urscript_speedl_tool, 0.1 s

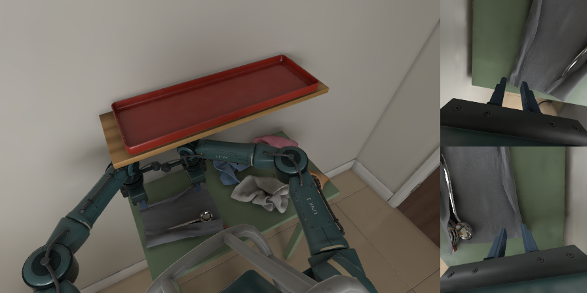R -99 790 519, 0 100 0, -45 0 89, 30. L -279 791 452, 0 100 -1, 44 0 -90, 30. Base. Camera 836, -1 75 67, 100 1 0

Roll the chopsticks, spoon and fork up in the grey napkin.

speedl(in_tool([0.000, 0.000, 0.000, 0.00, 0.00, 0.00]), a=5) # right
rq_move(186) # right
speedl(in_tool([0.000, 0.000, 0.000, 0.00, 0.00, 0.00]), a=5) # left
rq_move(185) # left
set_base([0.000, 0.000, 0.00])
